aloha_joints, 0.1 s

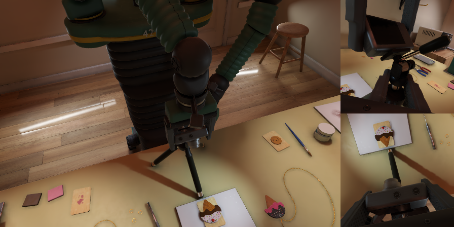R joints -24 62 -5 63 7 59 16, 575 11 984, -6 1 -100, 2 -100 -1, 94. L joints 27 88 24 108 116 63 -23, 532 4 928, 66 -74 -17, -75 -67 1, 28. Torso joints 776. Camera 927 -114 1458, -69 15 -71, 27 96 -6
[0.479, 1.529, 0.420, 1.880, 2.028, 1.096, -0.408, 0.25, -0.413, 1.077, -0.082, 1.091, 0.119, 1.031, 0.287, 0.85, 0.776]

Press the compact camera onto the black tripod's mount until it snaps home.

[0.479, 1.530, 0.420, 1.882, 2.031, 1.099, -0.419, 0.51, -0.413, 1.074, -0.082, 1.097, 0.119, 1.030, 0.287, 1.00, 0.776]
